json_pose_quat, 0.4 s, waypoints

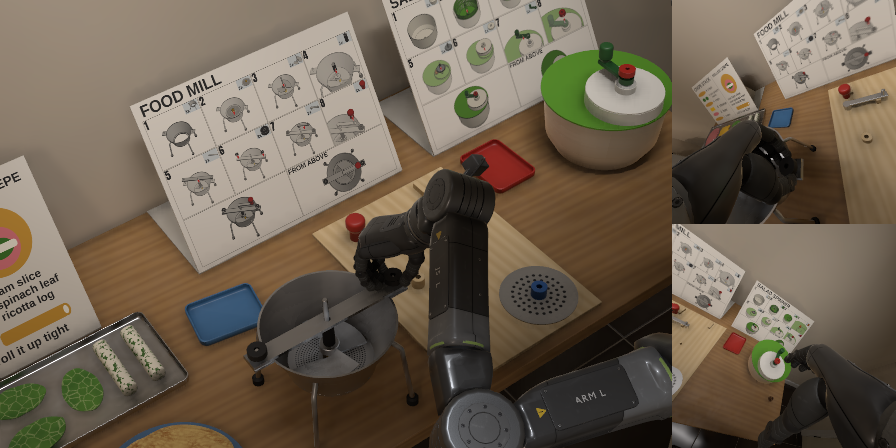R 436 -9 442, 0 0 -100, 100 0 0, 96, tips 15 -12 123, 21 106 124, 4 106 125, -13 107 122, -28 104 102. L 423 487 186, 0 0 -100, -79 -61 0, 21, tips 14 -28 124, 21 -65 126, 4 -63 125, -12 -58 122, -28 -60 110. Base. Camera -566 945 1350, 67 -26 -70, -41 -91 -6
{"right": {"position": [0.436, -0.009, 0.442], "rotation": [0.000, 0.707, 0.707, -0.001], "gripper": 0.096, "thumb": [0.015, -0.012, 0.123], "index": [0.021, 0.106, 0.124], "middle": [0.004, 0.106, 0.125], "ring": [-0.013, 0.107, 0.122], "little": [-0.028, 0.104, 0.102]}, "left": {"position": [0.423, 0.487, 0.186], "rotation": [0.001, -0.897, 0.442, 0.001], "gripper": 0.021, "thumb": [0.014, -0.028, 0.124], "index": [0.021, -0.065, 0.126], "middle": [0.004, -0.063, 0.125], "ring": [-0.012, -0.058, 0.122], "little": [-0.028, -0.060, 0.110]}, "base": [0.000, 0.000, 0.000]}

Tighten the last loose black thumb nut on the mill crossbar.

{"right": {"position": [0.436, -0.010, 0.442]}, "left": {"position": [0.422, 0.487, 0.186], "rotation": [-0.003, -0.630, 0.777, 0.003], "gripper": 0.006, "thumb": [0.016, -0.040, 0.121], "index": [0.021, -0.055, 0.123], "middle": [0.004, -0.061, 0.124], "little": [-0.027, -0.060, 0.110]}}
